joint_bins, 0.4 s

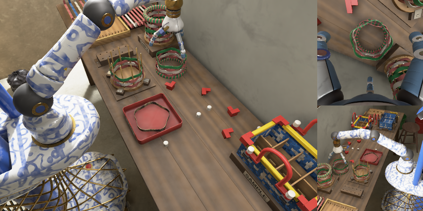R joints -12 52 2 48 -1 81 -76, 654 135 146, -1 0 -100, 1 100 0, 142, tips 0 -96 138, 82 48 138, -83 48 138. Torso joints 475. Base. Camera 195 -593 757, 29 56 -77, 88 -48 -1

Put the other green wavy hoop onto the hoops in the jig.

128 131 128 133 128 120 128 255 128 128 128 128 128 128 128 128 128 128 128 128 128
